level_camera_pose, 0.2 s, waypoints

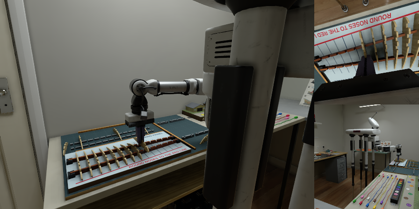R -71 313 654, 1 100 0, -87 0 -50, 4. Base. Camera 388, 0 24 97, 100 0 0
R482578414501600500413500450004 B500500500

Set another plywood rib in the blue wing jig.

R482579414501600500413500450000
